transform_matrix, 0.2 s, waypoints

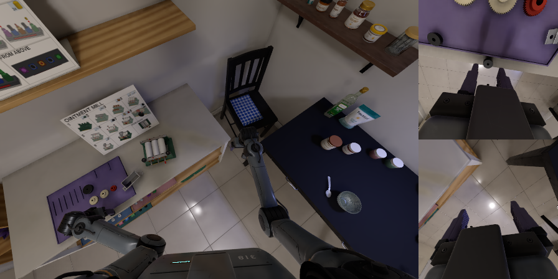R 468 -208 97, 0 0 -100, 0 -100 0, 94. L 143 564 56, 0 0 -100, 50 -86 0, 42. Base. Camera 216 -3 921, 36 -2 -93, -6 -100 0
right matrix: 1.000 0.000 0.000 0.468 0.000 -1.000 0.000 -0.208 0.000 0.000 -1.000 0.097; gripper: 0.094
left matrix: 0.864 0.504 0.004 0.143 0.504 -0.864 0.002 0.564 0.004 0.000 -1.000 0.056; gripper: 0.042
base: 0.000 0.000 0.000

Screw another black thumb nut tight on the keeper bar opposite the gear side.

right matrix: 1.000 0.000 0.000 0.469 0.000 -1.000 0.000 -0.208 0.000 0.000 -1.000 0.097
left matrix: 0.865 0.502 0.004 0.144 0.502 -0.865 0.003 0.564 0.004 0.000 -1.000 0.042
